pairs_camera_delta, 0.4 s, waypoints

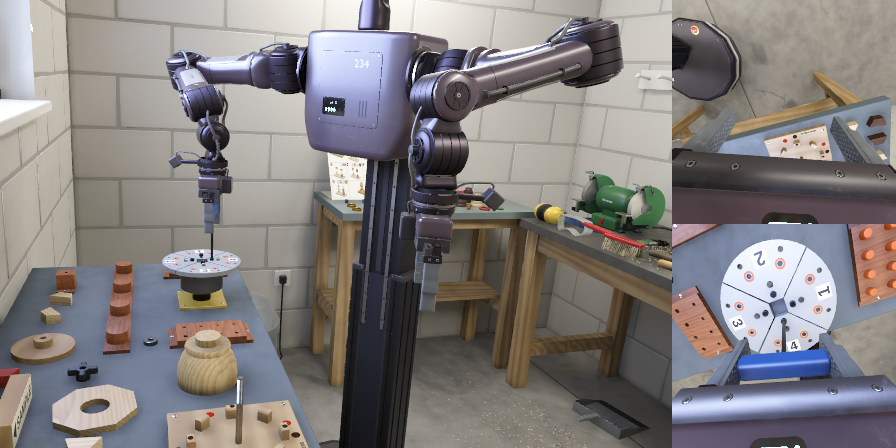R -295 -2 1376, -6 97 25, -5 -25 97, 79. L 133 98 873, -7 97 24, -6 24 -97, 110. Base. Camera 552, 7 -97 -25

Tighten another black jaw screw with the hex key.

R: position x=+0 y=+0 z=+0 rotation rx=-3.4 ry=+49.9 rz=+12.7 grip=-10 | L: position x=+0 y=+0 z=+0 | base forward=+0 left=+0 turn_left=+0.0
